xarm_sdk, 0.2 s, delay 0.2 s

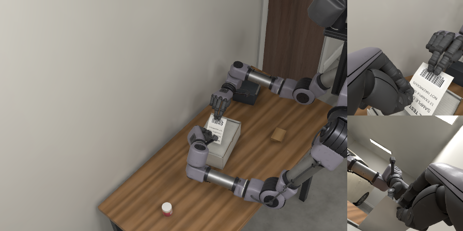R 545 45 187, -4 84 -54, -3 54 84, 0, tips 15 39 123, 21 50 125, 5 50 125, -12 43 56, -28 40 51. L 546 134 172, -21 -69 -70, -90 42 -14, 0, tips 14 -40 123, 21 -50 125, 5 -49 124, -12 -42 61, -27 -39 55. Base. Camera -19 1218 1702, 37 -55 -75, -87 -48 -8
right.set_servo_cartesian([544.7, 44.8, 186.8, 123.0, 0.1, -177.3])
right.set_gripper_position(0)
right.move_thumb(15.1, 39.4, 123.1)
right.move_index(20.7, 50.4, 125.3)
right.move_middle(5.0, 49.8, 125.3)
right.move_ring(-11.8, 42.8, 55.8)
right.move_little(-27.7, 40.0, 50.6)
left.set_servo_cartesian([545.9, 133.9, 171.5, -168.6, -44.8, -123.1])
left.set_gripper_position(0)
left.move_thumb(13.8, -40.2, 123.0)
left.move_index(20.6, -49.7, 125.3)
left.move_middle(5.0, -49.0, 124.2)
left.move_ring(-11.5, -41.5, 60.7)
left.move_little(-27.4, -38.8, 54.8)
base.move(0.0, 0.0, 0.0)

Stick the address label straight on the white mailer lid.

right.set_servo_cartesian([544.9, 41.7, 158.1, 123.0, 0.1, -175.3])
right.move_thumb(16.1, 49.8, 119.7)
right.move_index(19.7, 42.9, 122.3)
right.move_middle(5.0, 44.9, 123.0)
right.move_ring(-11.6, 42.4, 56.2)
right.move_little(-27.4, 39.6, 50.8)
left.set_servo_cartesian([543.2, 124.1, 156.6, -168.6, -44.8, -123.1])
left.move_thumb(13.9, -43.0, 122.8)
left.move_index(20.6, -52.0, 125.4)
left.move_middle(5.0, -48.7, 124.1)
left.move_ring(-11.6, -41.5, 60.8)
left.move_little(-27.6, -38.7, 54.3)
base.move(0.0, 0.2, 0.0)
